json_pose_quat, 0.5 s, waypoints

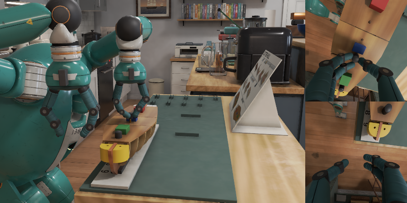R 318 -478 166, 2 1 -100, 98 17 2, 35, tips 0 -27 146, 12 25 146, -12 26 146. L 384 -218 135, 0 0 -100, 95 32 0, 8, tips 0 13 145, 12 -15 147, -12 -10 145. Base. Camera 597 -1119 384, -16 96 -23, 99 16 0
{"right": {"position": [0.318, -0.478, 0.166], "rotation": [0.003, 0.643, 0.766, 0.008], "gripper": 0.035, "thumb": [0.000, -0.027, 0.146], "index": [0.012, 0.025, 0.146], "middle": [-0.012, 0.026, 0.146]}, "left": {"position": [0.384, -0.218, 0.135], "rotation": [0.001, 0.582, 0.813, -0.001], "gripper": 0.008, "thumb": [0.000, 0.013, 0.145], "index": [0.012, -0.015, 0.147], "middle": [-0.012, -0.010, 0.145]}, "base": [0.000, 0.000, 0.000]}

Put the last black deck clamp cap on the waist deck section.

{"left": {"position": [0.384, -0.217, 0.125], "rotation": [0.003, 0.582, 0.813, -0.003], "gripper": 0.000, "thumb": [0.000, 0.008, 0.143], "index": [0.012, -0.008, 0.144]}}
